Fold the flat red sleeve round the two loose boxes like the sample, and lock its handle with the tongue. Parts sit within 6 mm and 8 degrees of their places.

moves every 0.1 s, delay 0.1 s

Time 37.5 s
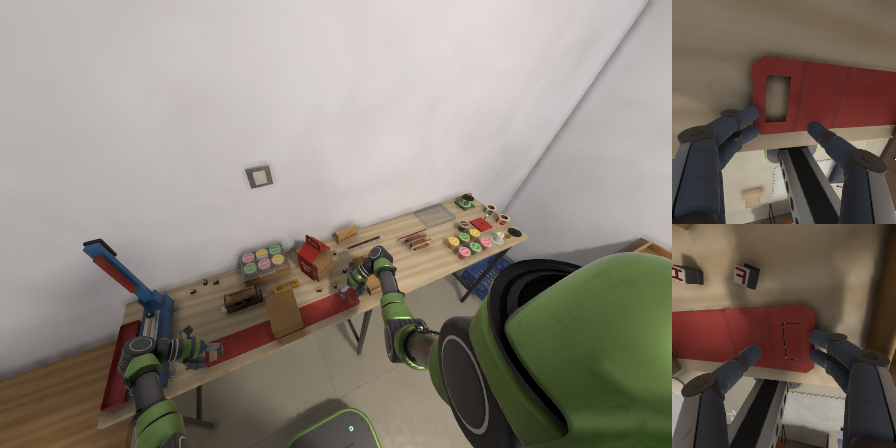C545 R513729363478597491590524538053t500466646i512536647m488536647e542656292 L385729304522597510590476538053t500535646i512464647m488464647e418658233

R493485495i500494499m500494499 L508485502i500506499m500506499
R492487495i500493499m500493499 L509487503i500507499m500507499
R492489495i500493499m500493499 L509489502i500507499m500507499
R493492496 L507492502
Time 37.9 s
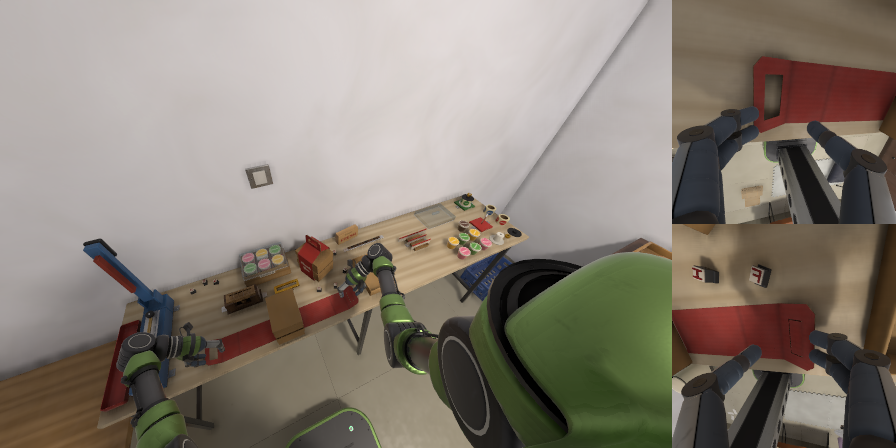C545 R511724363478597491590523538052t500466646i512535647m488535646e542657289 L387724305521597509590477538052t500535646i512465646m488465646e420659233

R496494497i500494500m500494500 L505494501m500507500
R501497499i500494500m500494500 L499497498i500505500
R507500502 L494500496
R513509504 L488509494
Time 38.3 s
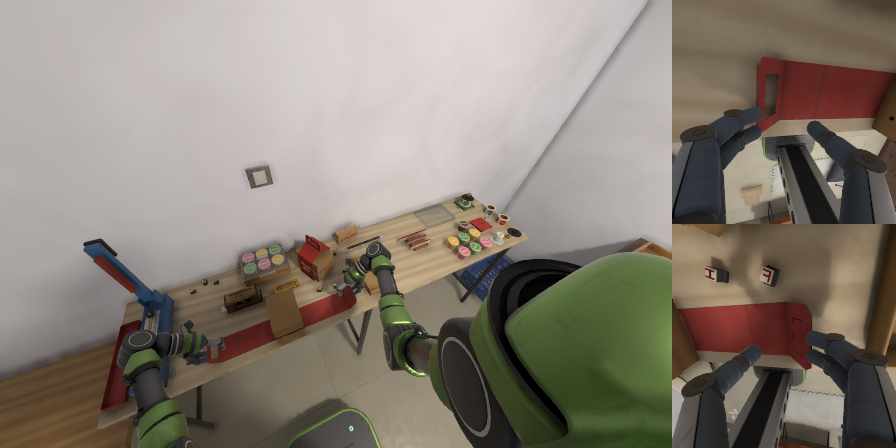C545 R510722362478597491590523538049t500466646i512532646m488532646e541657289 L388722305521597509590477538049t500535646i512469646m488468646e421659232

R516516506i500498500m500499500 L485516493i500499501m500502500
R513516504i500503500m500503500 L488516493i500496501m500497500
R508510502i500504500m500504500 L493510495m500496500
L497503498m500496500
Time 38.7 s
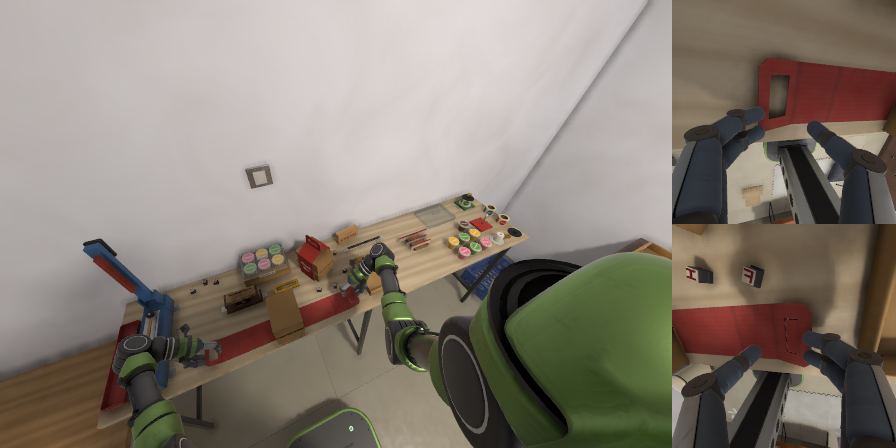C545 R514726364478597490589524538046t500466646i512529646m488529646e543656291 L384726303522597510589476538047t500534646i512470647m488471646e418658233

hold
hold
hold
R502505500 L500505499
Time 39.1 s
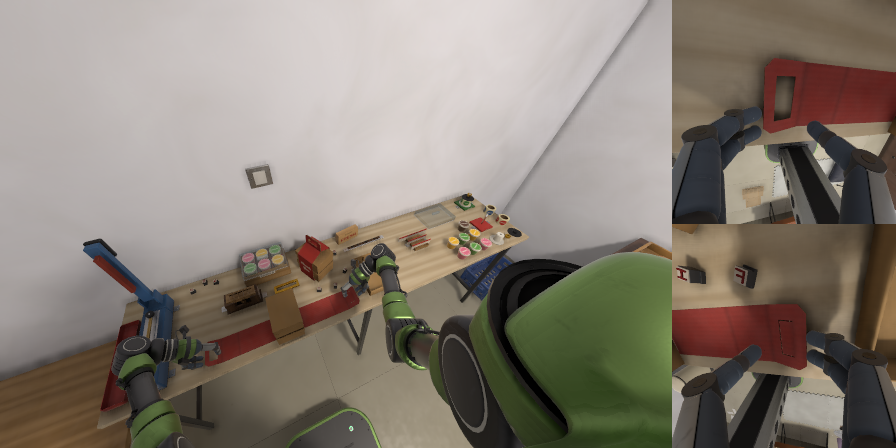C545 R515727364478597491589524538049t500466646i512532646m488532646e543656292 L383727303522597510590476538050t500534646i512467647m488468646e417658234

R503510501 L500510499
R503512501 L501512499
R502511501 L501511499
R500508499 L502508499
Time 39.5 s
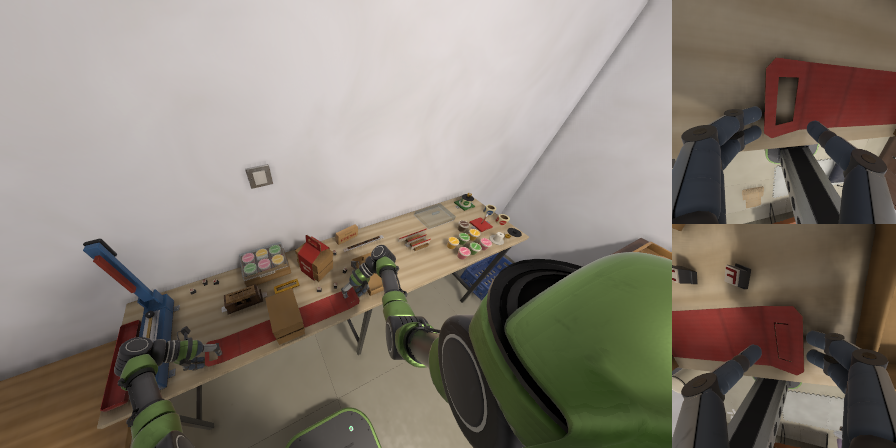C545 R516731364478597490589524538049t500466646i512532646m488532646e543655294 L383731303522597510590476538050t500534646i512467647m488468646e417657234

R498505498 L503505500
R496502497 L505502501
R493500496 L508500503
R492499495 L509499503
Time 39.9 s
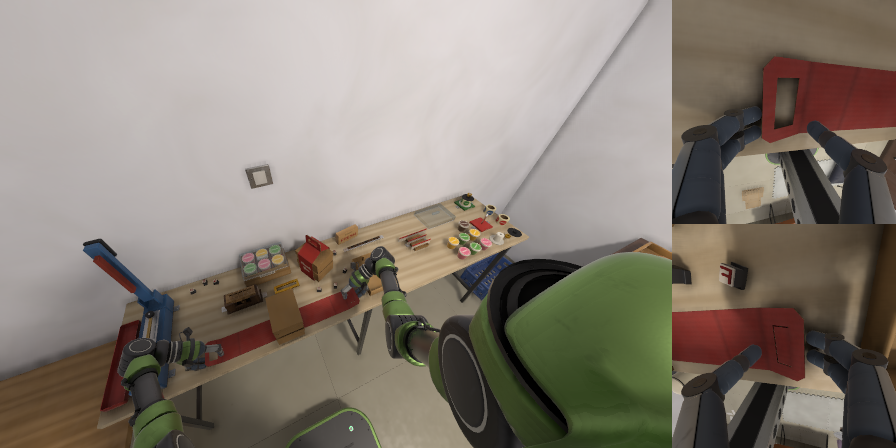C545 R515732364478597490589524538049t500466646i512532646m488532646e543655294 L385732303522597510590476538050t500534646i512467647m488468646e417658234

R491497495 L509497503
R491492495 L507492502
R492486496 L506486501
R493477496 L505476501
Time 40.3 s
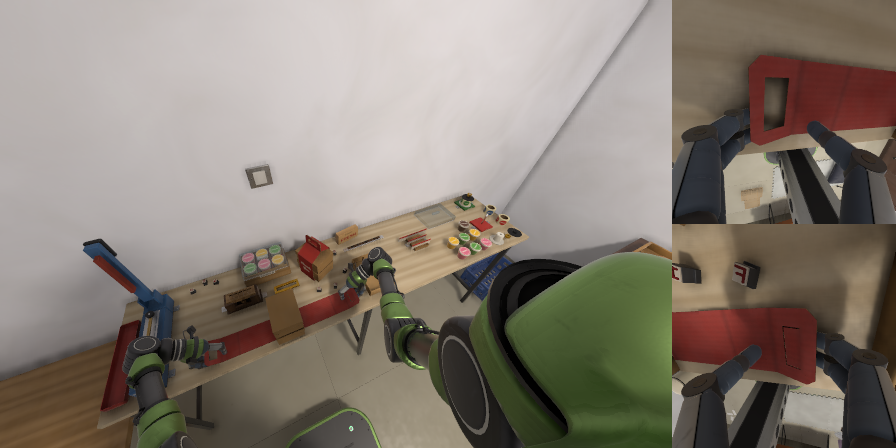C545 R512730363478597491589524538049t500466646i512532646m488533646e542656291 L387730304522597510590476538050t500534646i512467647m488467646e419658233

R494470496 L505469501
R495467496 L504466501
R496470497 L504468500
R498479498 L503477500
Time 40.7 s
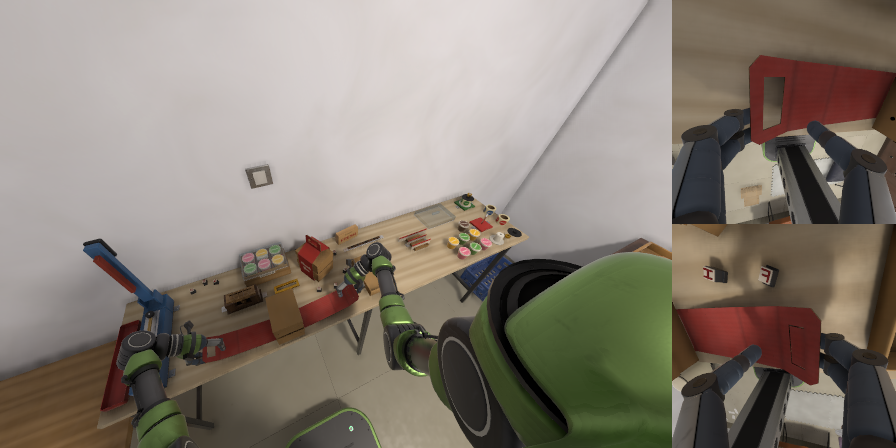C545 R510721362478597491589524538049t500466646i512532646m488533646e541657288 L388720305522597510590476538050t500534646i512467647m488467646e421659232

hold
hold
hold
R500499499
R500499499 L500499499
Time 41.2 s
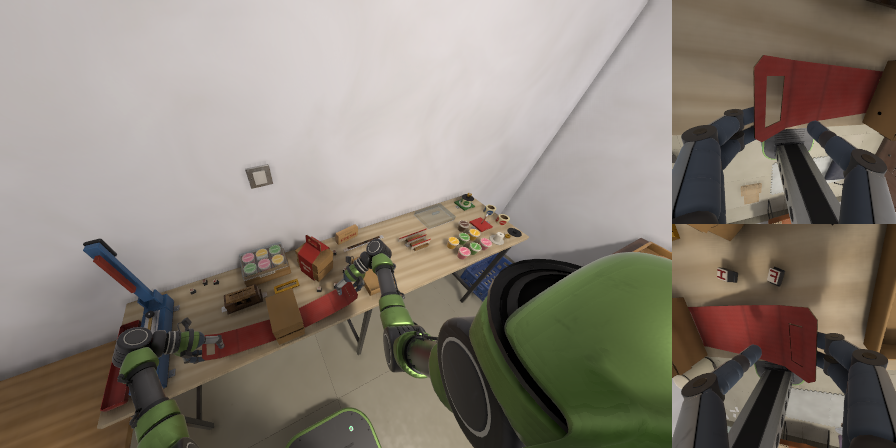C545 R510718362478597491589524538049t500466646i512532646m488533646e541657288 L389717305522597510590476538050t500534646i512467647m488467646e421659232

hold
hold
hold
R497488498 L503488501t500499500i500501500
R493477496t500504499i500497500m500497500 L506476502t500495499i500504499m500503500
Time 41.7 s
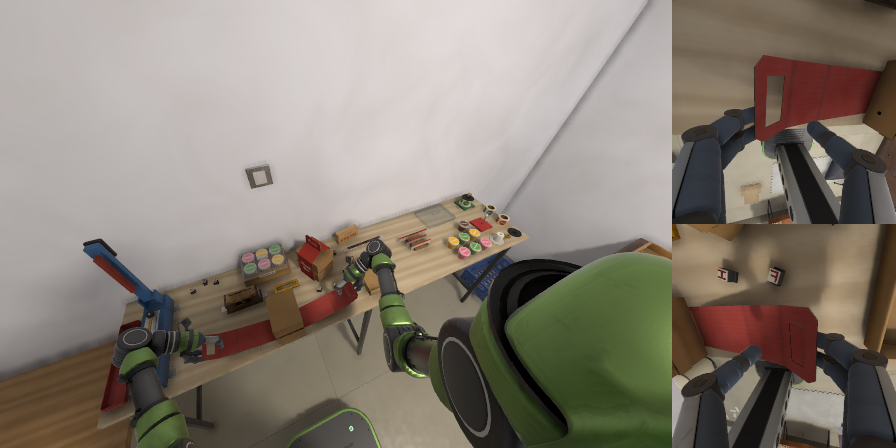C545 R509717362478597490589524538049t500466646i512533646m488533646e541657288 L389716305522597510589476538050t500534646i512467647m488467646e421659232

R489468494t500503500 L510466503500500499500t500496500i500504500
R487466493t500503500m500498500 L513464503t500497499i500503499
R486466492t500508498i500494499m500494499 L515464504t500492498i500507499m500507499
R484467492t500505500i500495500m500496500 L517465506t500489497i500509498m500508498
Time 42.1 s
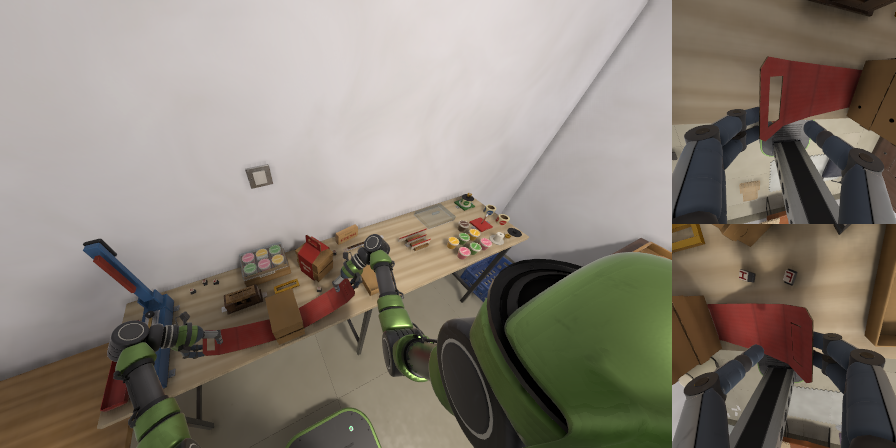C545 R505707360478597491590524538042t500471645i512529646m488530646e540658286 L392705307523597510589475538041t500529645i512472646m488471646e423660231

R482468491m500496500 L519466507t500486496i500512497m500511497
R481471491500500500500t500502502i500496501m500496501 L520468508500500500500t500489498i500510498m500509499
R481474491501500499500t500504501i500496501 L521471508499500501500t500491498i500509498m500509499
R480477490501500498500t500505500i500495500m500496500 L521474508499500502500
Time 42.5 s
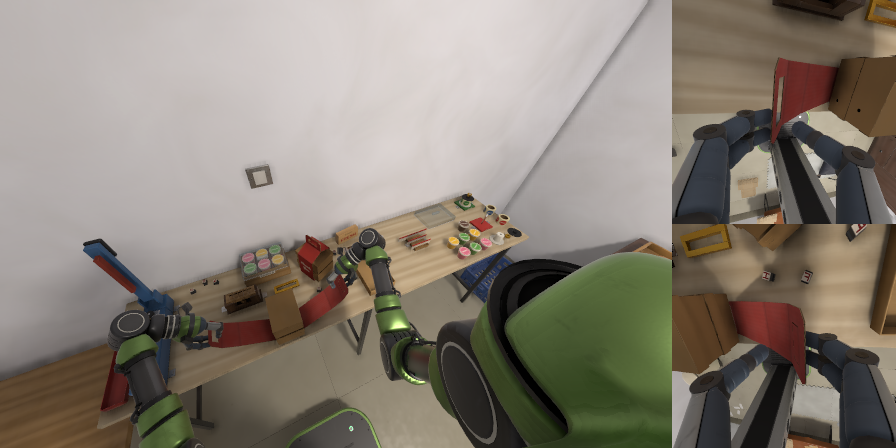C545 R499697358478597491590523538032t500475646i512525647m488525647e539659284 L399695309522597509589476538015t500515641i512483644m488482644e425660232

R482480491501500498500t500506500i500494500m500495500 L519478507499500503500t500494499i500507499m500507499
R484483492501500498500t500506500i500494500m500495500 L517481506499500503500t500496500i500505500
R487486493501500498500t500505500i500494500m500495500 L514485505t500495499i500506499m500505499
R489489494501500498500t500506500i500494500m500495500 L512487504499500502500t500497500i500504500m500504500
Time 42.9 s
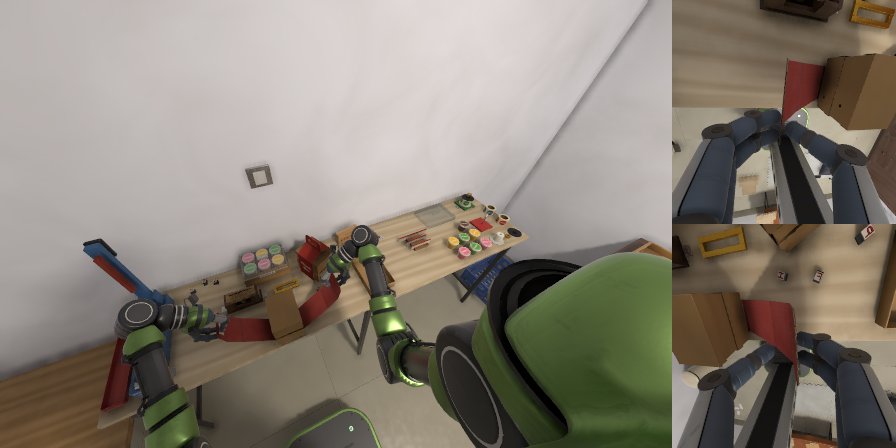C545 R494692355481598492590521538021t500482646i512520647m488520647e537659283 L404689311519598508590479538004t500510641i512489643m488488643e426660232

R493492496i500494500m500495500 L508491503t500495499i500505499m500505499
R496495497t500506500i500494500m500495500 L505494501t500495499i500506499m500505499
Rt500506500i500494500m500495500 L502497500t500495498
R501499499t500506500i500493500m500495500 L500498499t500494498i500507498m500506499
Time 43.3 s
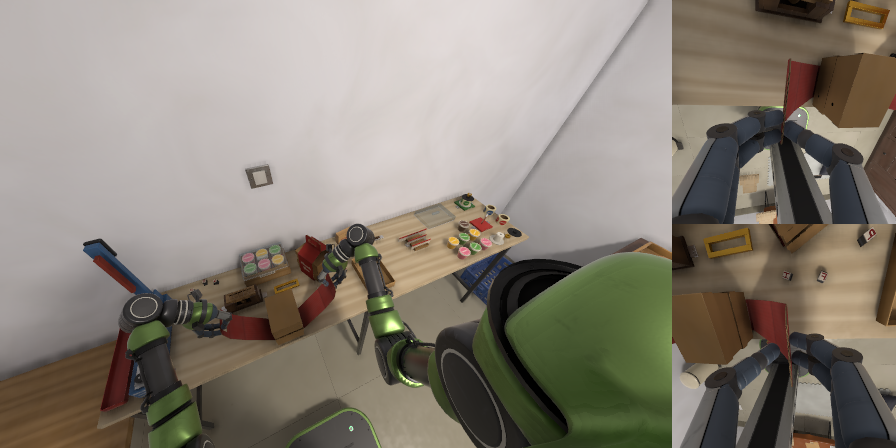C545 R492689354482598493590519538008t500489646i512513647m488514647e536659283 L406686313518598507590481538000t500507641i512492644m488492643e427660233

Rt500506500i500493499m500495500 L500499499501500499500t500493498
R502499500499500501500i500493499m500495500 L499499498
Rt500501500i500498499m500495500 Lt500492497i500508498m500506498
Rm500494500 Li500509497m500507497
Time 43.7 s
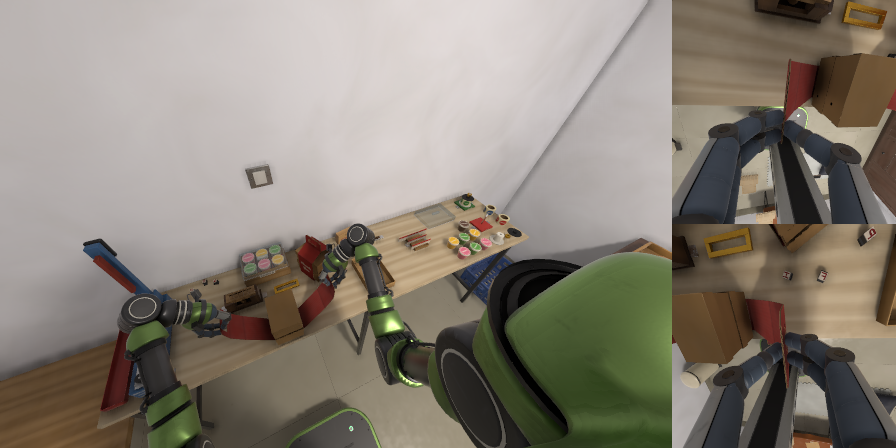C545 R492689355482598492590520538000t500493646i512508648m488509647e536659284 L406686312518598508590480538000t500506642i512492644m488492644e426660233

Rt500507496i500494497m500496498 Lt500492496m500508497
Rt500514493i500489496m500493496 Lt500491496
Rt500519490i500485494m500489494
Rm500488494 Li500509496
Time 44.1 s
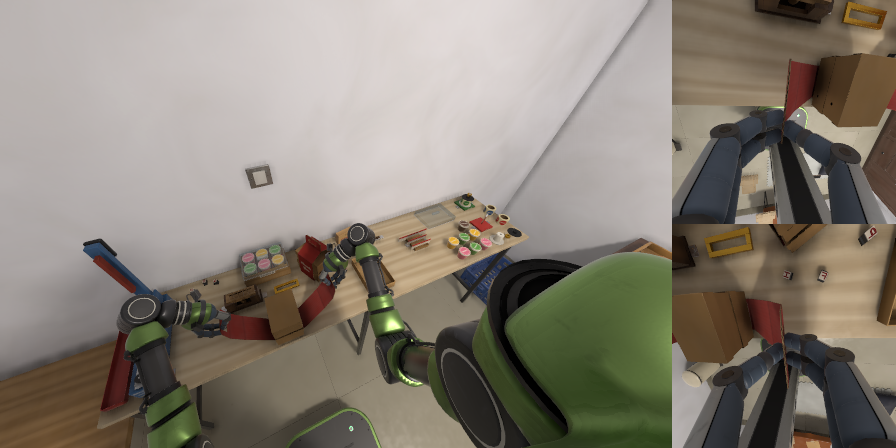C545 R492689355481598492590520538000t500494645i512507647m488508647e536659284 L406686312518598508590480538000t500506642i512493645m488492644e426660233

hold
Ri500485493
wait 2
R494495496500500502500 L505496501500500499500
R486491493499500504500 L508492503501500498500
R480489490498500506500 L512490504501500497500
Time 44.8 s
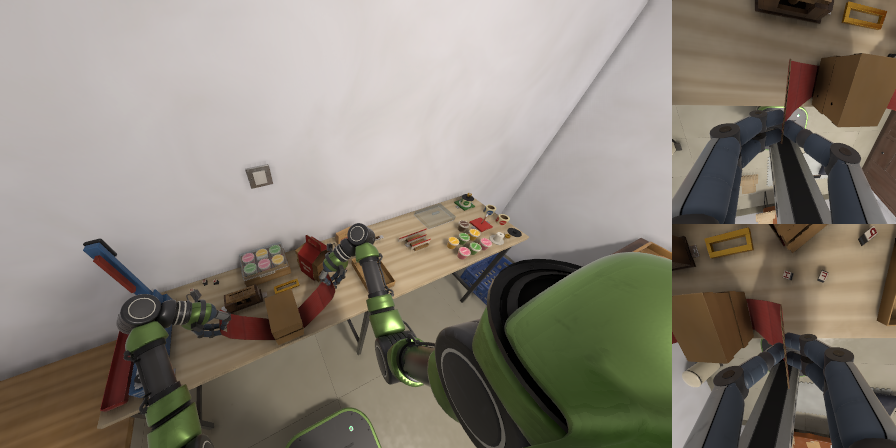C545 R492689354481598492590521538000t500495645i512507647m488508646e536659283 L406686312519598508590480538000t500506642i512493645m488492644e427660233

R478489489497500508500 L513490505502500495500
R478491489496500510500 L515492505502500494500
R477493489495500512500 L515495506503500493500
R477495489493500514500 L517497506504500492500
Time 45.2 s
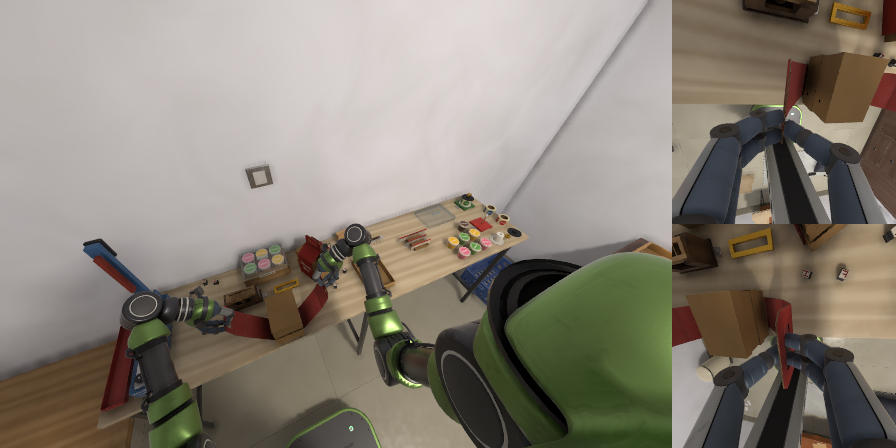C545 R485685351473596489588529537000t500495645i512507647m488508646e536659283 L410682314523597509589475538000t500506642i512493645m488492644e427660234

R477496489492500517500 L518499506505500490500
R478497490492500518500 L519500507505500490500
R479499490492500519500 L520501507504500490500
R480500490492500519500 L521504508504500491500
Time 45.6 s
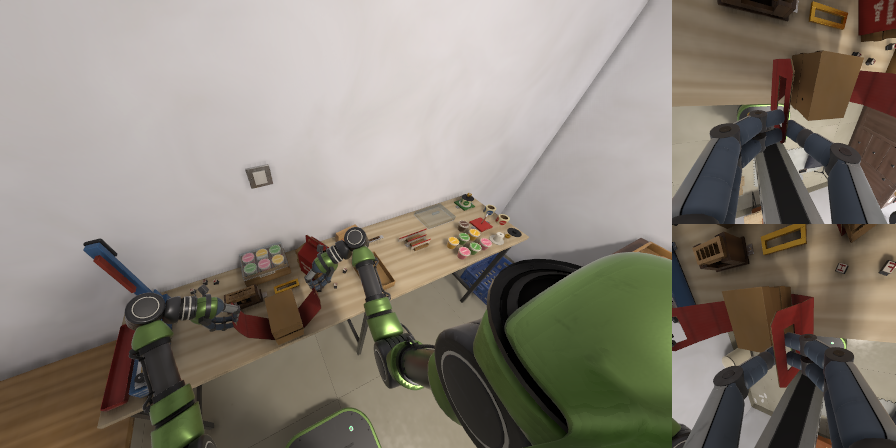C545 R475683348455587481581549533000t500494645i512507647m488508646e536659282 L417681317534593514586463536000t500507642i512493645m488492644e428660233

R481502491492500519500 L522506508504500491500
R482503491493500517500 L522508508504500492500
R482504491495500513500 L522509508503500493500t500489494
R482505491497500508500 L523511509502500495500
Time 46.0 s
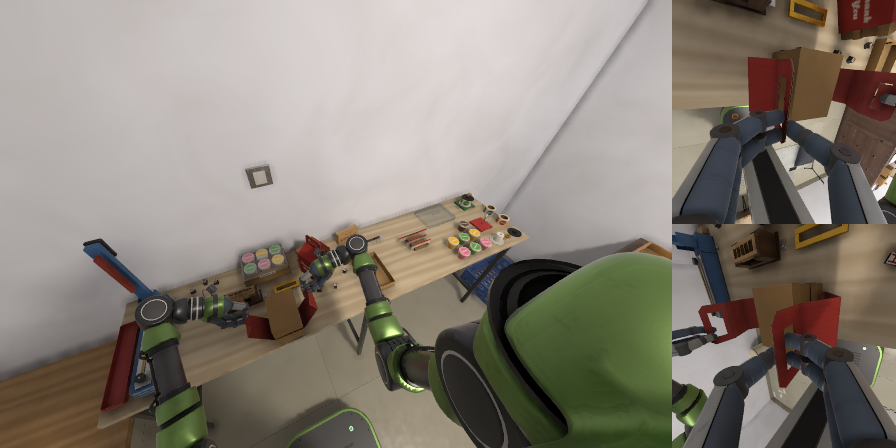C545 R469684345440576475570565529000t500494645i512507647m488508646e536660281 L423683320541589517582455535000t500507642i512493645m488492644e429661232

R482505491 L525512509502500496500
R483505491 L525514510502500497500
R483505491 L524514509502500497500
R484505492 L522513508
